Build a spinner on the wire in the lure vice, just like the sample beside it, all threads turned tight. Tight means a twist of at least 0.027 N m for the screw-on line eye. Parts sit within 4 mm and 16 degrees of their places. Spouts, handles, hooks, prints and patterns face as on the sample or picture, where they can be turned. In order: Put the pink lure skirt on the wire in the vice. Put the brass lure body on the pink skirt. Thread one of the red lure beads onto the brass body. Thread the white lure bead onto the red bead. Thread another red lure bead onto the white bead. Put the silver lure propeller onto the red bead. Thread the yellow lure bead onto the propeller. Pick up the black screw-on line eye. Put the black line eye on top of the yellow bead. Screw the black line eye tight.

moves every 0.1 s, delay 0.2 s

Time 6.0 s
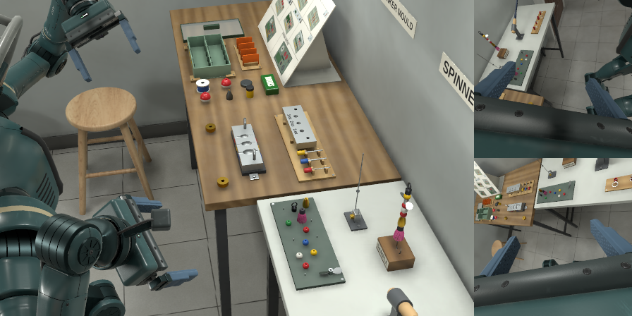C540 R468670404547565560547539421110e425699336 L428664520544557431411541478110e371694586

hold
B503499496
B510497484
B520494469
B530490454
B538487442
B543485433
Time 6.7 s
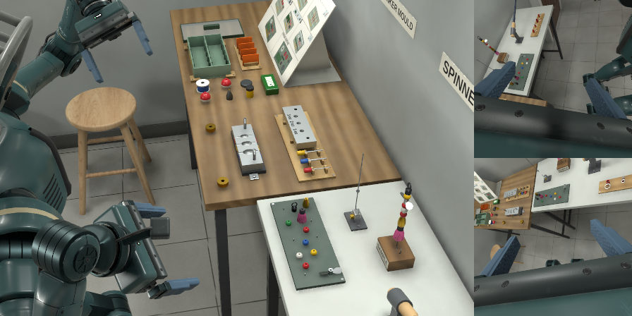C540 R470669398551565557542539418110e424699334 L437664517539557428410541483110e381694587

B546484428
B547483426
B545483429
B541485435
B535488445
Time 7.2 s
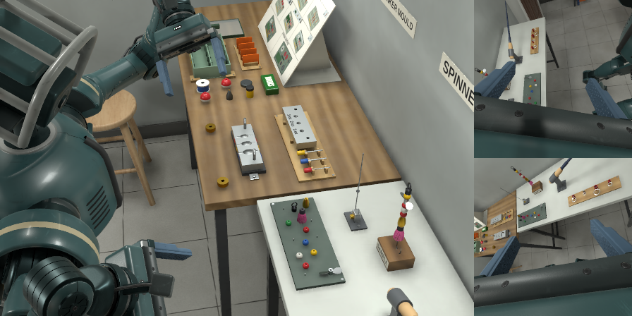C540 R478670374563565542520539410110e417699324 L476664498520557421409540507110e436694580

B527491457
B518494472
B508497487
hold
hold
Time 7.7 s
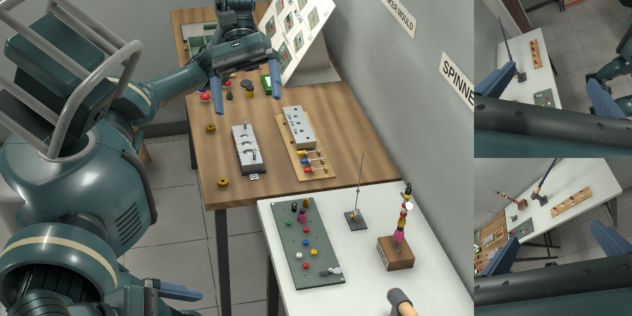C540 R479670358569565532505539408110e410699318 L497664480506558419411540522110e476694566

hold
hold
hold
hold
L505503501500495502500
L510506502500489504500
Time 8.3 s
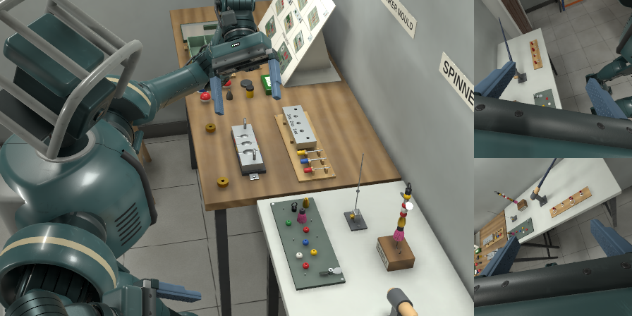C540 R479670358569565532505539408110e410699318 L497664480507557418411541521110e477694565

L514508502500485505500
L515509503500483506500
L516509503500482507500
L516509503501482506500
L515509503501482506500
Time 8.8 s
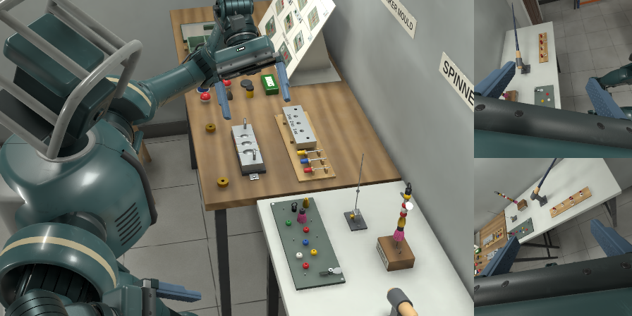C540 R479670358569565532505539408110e410699318 L502667481518558421406534503110e474693568

L515509504500482506500
L515509504500483506500
L515509504500483506500
L515510504501482506500
L515510504501482506500
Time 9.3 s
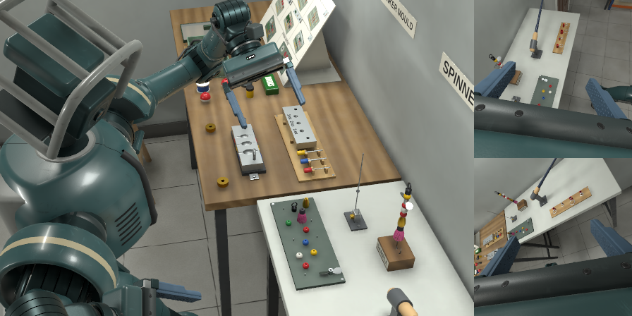C540 R479670358569565532505539408110e410699318 L510672483536562431407523472110e471691570

L515509504500483506500
L515509504500483507500
L514510504500482507500
L514510504501482506500
L513510504501482506500
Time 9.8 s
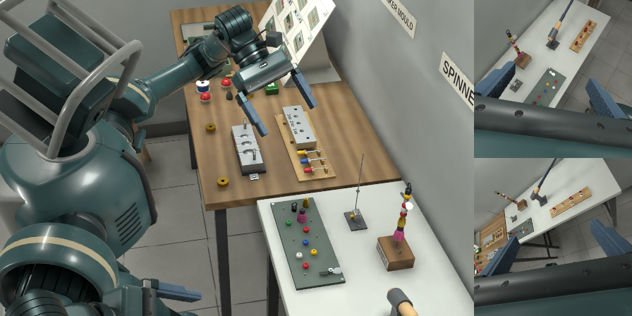C540 R479670358569565532505539408110e410699318 L518677485549568445418513444110e474689569

L514510504500482506500
L514510505500483506500
L513510505501483506500
L513509505501482506500
L513509504500482506500
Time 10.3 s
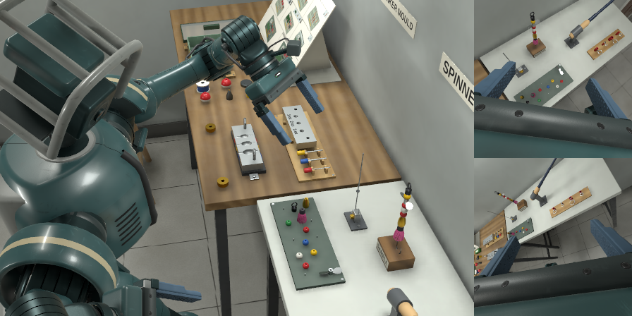C540 R479670358569565532505539408110e410699318 L526682487556574463440505420110e479687565

L513510504500483506500
L512510504500483506500
L512510504500482507500e509491491
Re499500500 L512510504501482507500e507486492
L512510505501483506500e506484492
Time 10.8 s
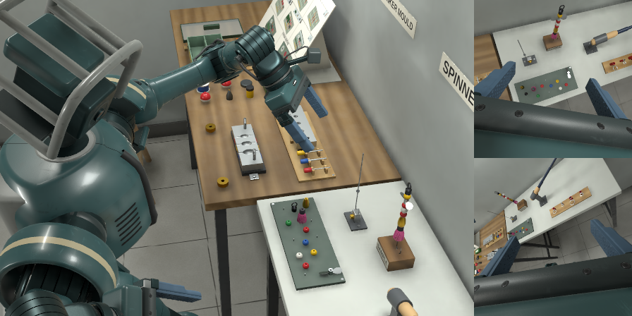C540 R479670358569565532505539408110e410699318 L533687489556581482468501405110e485685559

L511509504500483506500e505487494
L510508504500485505500e505485492
L508507503500488504500e504487493
L505504502500493503500e502491496
L501501501500497501500
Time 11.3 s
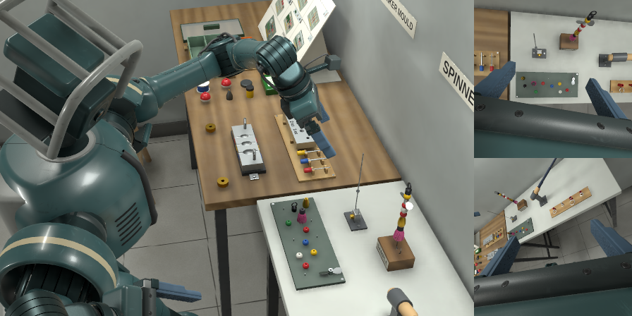C540 R479670358569565532505539408110e410699318 L539692492549587499499500400110e488678555

L500500500
hold
L500501500500501500460
L498509502500501501460
L496520504500502501460
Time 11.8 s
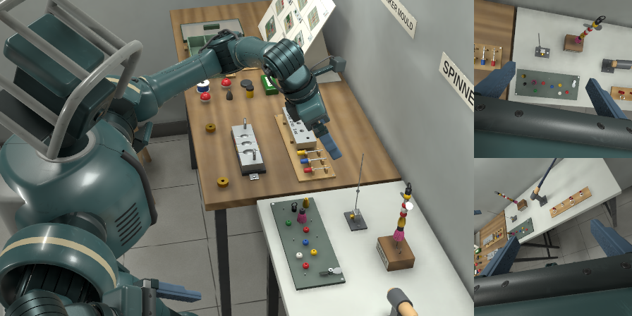C540 R479670358569565532505539408110e410699318 L540693492547588503506500400110e488676554

L494535506500504502460
L492546509500505502460
L491553511500506503460
L490555511500506503460
L490556511501506503463
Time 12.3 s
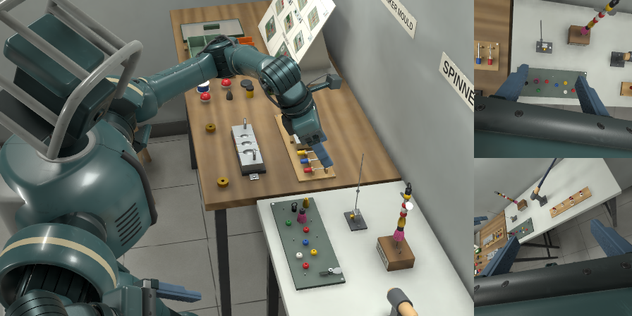C540 R479670358569565532505539408110e410699318 L538707495545589501501500400069e484683559

L490556511501506503500
L491554511500506503500
L491549510500506503500
L493538507500504502500
L495525504500503502500e493504504
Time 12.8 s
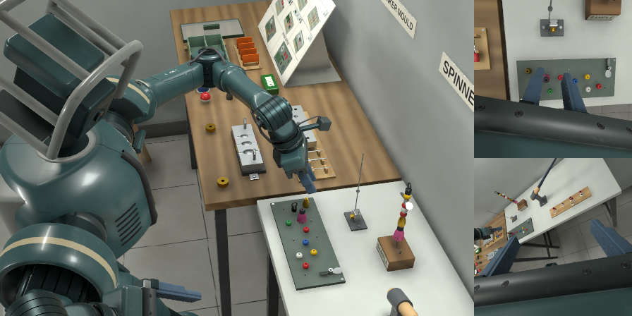C540 R479670358569565532505539408110e410699318 L533736500539592496490501401024e474694567

L498512503e497499502
hold
hold
hold
hold
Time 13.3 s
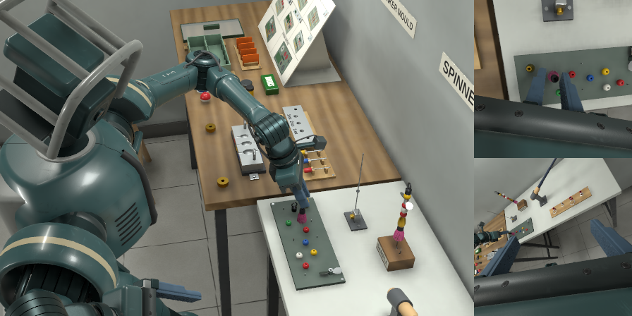C540 R479670358569565532505539408110e410699318 L530748503537593494485500401023e470697570

L498507496
L497514494
L498518495
L499517499
L500510500
hold
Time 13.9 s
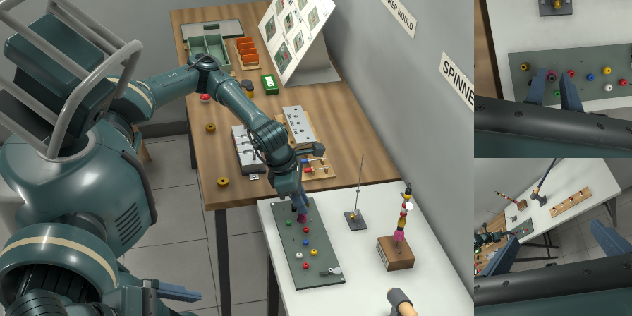C540 R479670358569565532505539408110e410699318 L530753501536593494485500401023e471699569

L500500500
L500500500500500499477
hold
hold
hold
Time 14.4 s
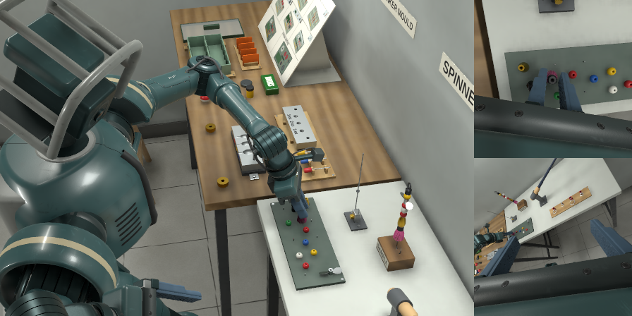C540 R479670358569565532505539408110e410699318 L530755501537593494485500401015e471700569

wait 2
L500492500
L501483500
L505472501
L511464503
L518458505
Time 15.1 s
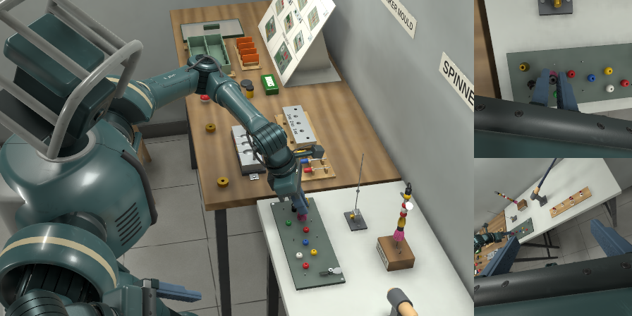C540 R479670358569565532505539408110e410699318 L530752501537593494485500401013e471699569

L523456506500500501500
L526456506
L526456506
L526456506e515481489
L525457506
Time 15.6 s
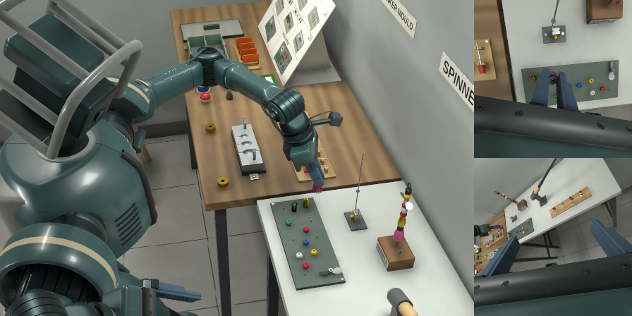C540 R479670358569565532505539408110e410699318 L539731503537593494485500401013e476692566

L524459506500501499500
L522463505
L517472504
L511482502
L505492501
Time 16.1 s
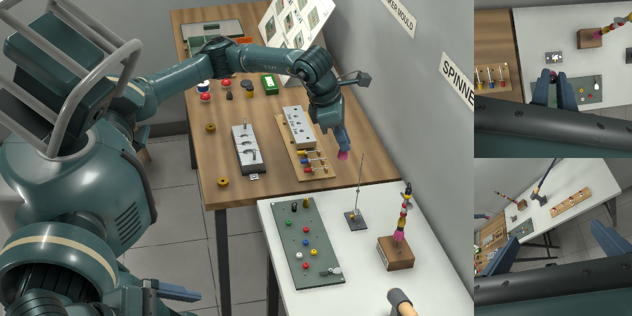C540 R479670358569565532505539408110e409699318 L552708506537593494484500401012e483683560

L502497501
hold
L500500500
hold
L505501497
L511502494
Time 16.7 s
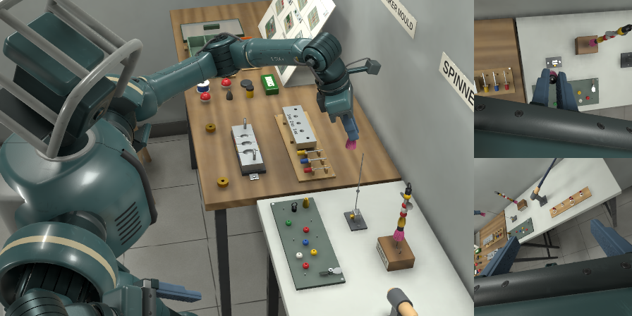C540 R479670358569565532505539408110e409699318 L555704507537593494484500401012e485681558

L516504491
L516506491
L510510494
L504514498
L500515501
